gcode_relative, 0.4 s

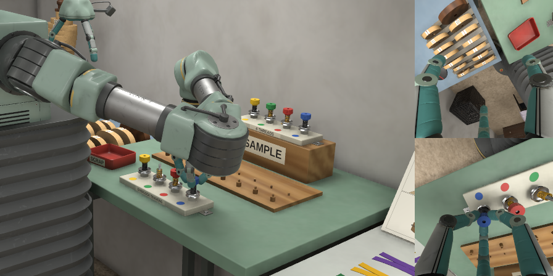R 345 -309 66, 0 0 -100, 77 64 0, 17, tips 0 -16 146, 14 8 146, -15 8 146. L 382 231 260, 0 0 -100, 0 -100 0, 142, tips 0 82 147, 71 -41 147, -71 -41 147. Base. Camera -494 -1268 559, 64 70 -30, 75 -66 4

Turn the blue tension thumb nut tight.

T1 G91 G1 X0.3 Y0.0 Z-0.2 A0.1 B0.1 C34.5 S25.7
T1 M100 (thumb) 0.0 -17.1 5.1
T1 M100 (index) 19.6 6.9 6.9
T1 M100 (middle) -18.5 12.9 7.8
